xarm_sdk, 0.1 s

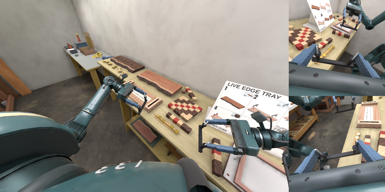R 388 -140 204, 2 90 -44, 100 -1 2, 100. L 470 200 200, -1 -96 -29, -100 1 3, 101. Base. Camera 107 32 575, 70 28 -66, 38 -93 0
right.set_servo_cartesian([388.0, -140.3, 203.5, 177.2, -64.1, 92.0])
right.set_gripper_position(776)
left.set_servo_cartesian([470.1, 200.4, 200.2, 173.6, -73.0, -84.2])
left.set_gripper_position(777)
base.move(0.0, 0.0, 0.0)

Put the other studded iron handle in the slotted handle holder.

right.set_servo_cartesian([388.1, -140.4, 203.8, 177.2, -64.1, 92.1])
right.set_gripper_position(711)
left.set_servo_cartesian([470.2, 200.5, 200.5, 173.6, -73.1, -84.1])
left.set_gripper_position(711)
base.move(11.6, 35.1, -2.0)
